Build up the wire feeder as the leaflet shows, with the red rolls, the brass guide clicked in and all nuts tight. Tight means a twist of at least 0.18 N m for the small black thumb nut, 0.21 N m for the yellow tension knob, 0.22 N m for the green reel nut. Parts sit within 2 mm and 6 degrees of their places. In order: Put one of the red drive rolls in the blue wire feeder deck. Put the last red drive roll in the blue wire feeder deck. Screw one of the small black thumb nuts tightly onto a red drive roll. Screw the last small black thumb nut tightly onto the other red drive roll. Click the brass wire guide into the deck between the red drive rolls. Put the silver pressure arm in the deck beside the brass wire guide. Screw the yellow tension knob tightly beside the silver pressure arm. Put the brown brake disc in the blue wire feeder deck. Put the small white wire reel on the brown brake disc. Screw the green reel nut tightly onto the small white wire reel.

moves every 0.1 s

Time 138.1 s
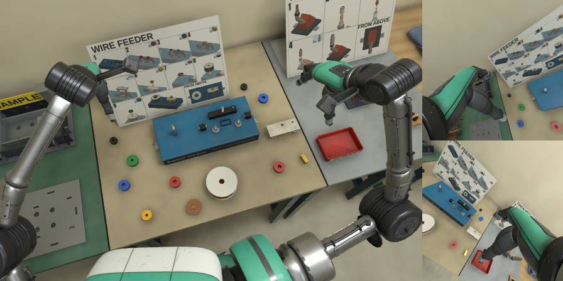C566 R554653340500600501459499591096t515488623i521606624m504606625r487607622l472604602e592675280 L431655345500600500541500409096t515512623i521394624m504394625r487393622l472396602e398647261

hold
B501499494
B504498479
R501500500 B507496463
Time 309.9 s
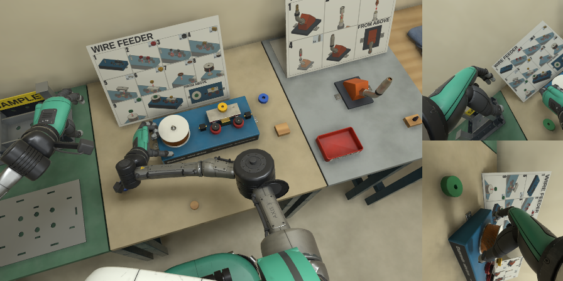C566 R452729351559570541444499583096t515489623i524605625m507606626r490540566l479539559e520677304 L410667339498593537507537407064t515493625i524414626m507413626r490460566l479461560e360647233

R476498491490499514500t500517501i500489501m500489500 L467492490
R473502490486499520500i500488500m500489500e502503499 L456503487
R473505491485500523500t499504500i500490500m500489500 L461509488
R475506491484500524500t500506500i500498500m500497500 L474508492
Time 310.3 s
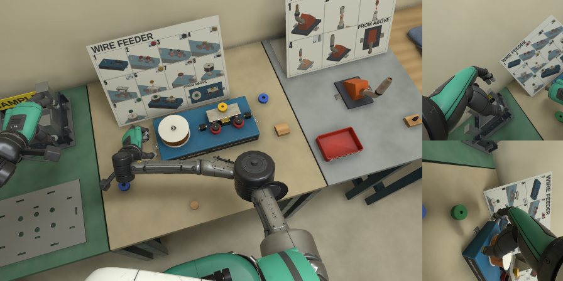C566 R440730347538589527444499583071t515506624i524590626m507592626r490540566l479539559e520679303 L395667335498593537507537407064t515493625i524414626m507413626r490460566l479461560e357648221

R476509491484499524500t500501500i500496500m500495500 L488505497500500501500
R477510493485499524500
R479515493487500520500 L500500500
R482517494490500515500
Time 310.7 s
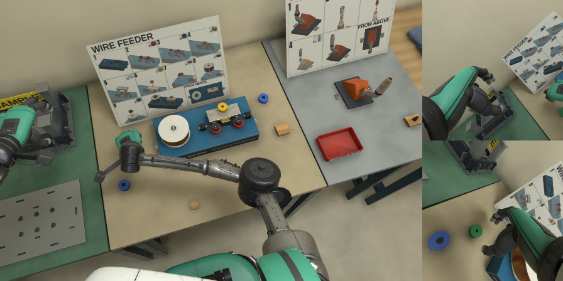C566 R429735343507600506444499583065t515507624i524587626m507588626r490540566l479539559e523685301 L392668334497593537506537407064t515493625i524414626m507413626r490460566l479461560e356649219

R488513495495500509500
R496508498
hold
R501502500
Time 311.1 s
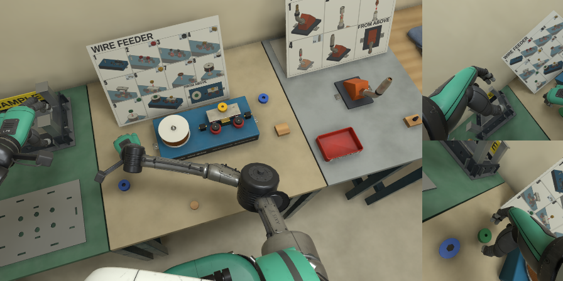C566 R426739341499600502444498583065t515507624i524587626m507587626r490540566l479539559e522688299 L392668334497593537507537407064t515493625i524414626m507413626r490460566l479461560e356649219

hold
R500500500
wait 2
R500500499t500505500i500496500m500495500
R500502498499500500500
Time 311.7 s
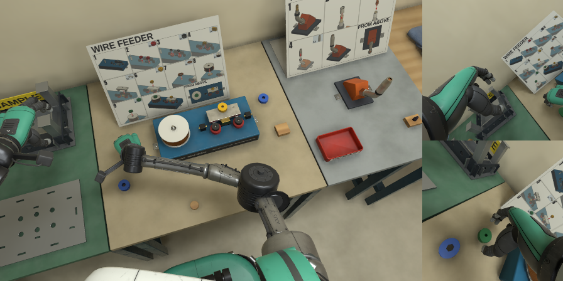C566 R426739341499600502444498583064t515508624i524586626m507586626r490540566l479539559e522688299 L392668334497593537507537407064t515493625i524414626m507413626r490460566l479461560e356649219

R500503498i500496500m500495500
R500503498t500504500i500495500m500495500
R500504498t500501500i500499500m500499500
R500505499t500510500i500495500m500495499r500500499l500500499
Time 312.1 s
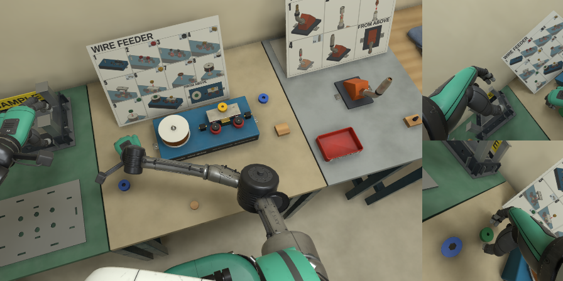C566 R425741341499600501444499583053t515513624i524580626m507580626r490540566l479539559e522688298 L392668334497593537507537407064t515493625i524414626m507413626r490460566l479461560e356649219

R500505500t500501500i500498500m500498500r500500501l500499500e499498501
R500505500t500507499i500496499m500495499r500500499
R500505500t500498500i500500499m500501500r500500501l500500501
R500506499i500501500m500501500
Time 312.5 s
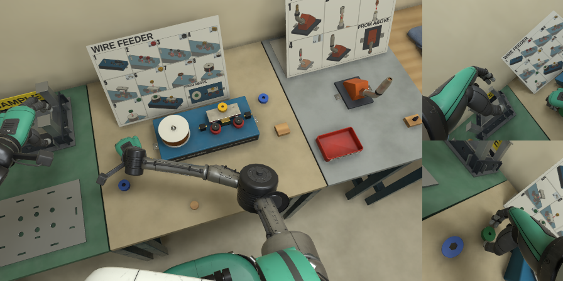C566 R425743341499600501444499583044t515518624i524577625m507577625r490540566l479539559e522688298 L392668334497593537507537407064t515493625i524414626m507413626r490460566l479461560e356649219

R500506500
R500505500
R500505500
R500505500
